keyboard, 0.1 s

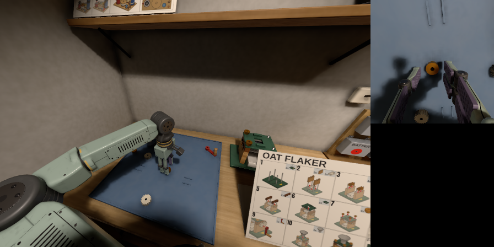R -84 495 380, 0 100 0, -43 0 -90, 44. Base. Camera 550, 0 56 83, 100 0 0

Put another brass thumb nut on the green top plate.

> a1 f6
